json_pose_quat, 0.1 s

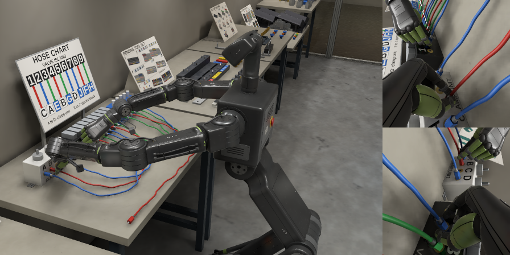R 674 114 901, 64 -1 -77, 5 100 3, 11, tips 16 28 124, 15 65 125, 6 43 74, -10 40 66, -21 39 59. L 657 332 900, 52 -3 -85, 0 100 -4, 0, tips 17 -38 124, 16 -55 126, 7 -45 63, -10 -42 56, -22 -41 51. Base. Camera -313 1544 1804, 31 -85 -43, -93 -36 5
{"right": {"position": [0.674, 0.114, 0.901], "rotation": [0.342, 0.027, 0.939, 0.007], "gripper": 0.011, "thumb": [0.016, 0.028, 0.124], "index": [0.015, 0.065, 0.125], "middle": [0.006, 0.043, 0.074], "ring": [-0.010, 0.040, 0.066], "little": [-0.021, 0.039, 0.059]}, "left": {"position": [0.657, 0.332, 0.900], "rotation": [0.272, -0.008, 0.962, -0.020], "gripper": 0.000, "thumb": [0.017, -0.038, 0.124], "index": [0.016, -0.055, 0.126], "middle": [0.007, -0.045, 0.063], "ring": [-0.010, -0.042, 0.056], "little": [-0.022, -0.041, 0.051]}, "base": [0.000, 0.000, 0.000]}

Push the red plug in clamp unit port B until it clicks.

{"right": {"position": [0.673, 0.113, 0.907], "rotation": [0.343, 0.027, 0.939, 0.007], "gripper": 0.014, "thumb": [0.015, 0.025, 0.125], "middle": [0.006, 0.044, 0.074], "little": [-0.021, 0.040, 0.059]}, "left": {"position": [0.656, 0.331, 0.899], "rotation": [0.271, -0.008, 0.962, -0.020], "thumb": [0.018, -0.064, 0.113], "index": [0.021, -0.029, 0.113], "ring": [-0.010, -0.043, 0.056], "little": [-0.021, -0.041, 0.051]}}
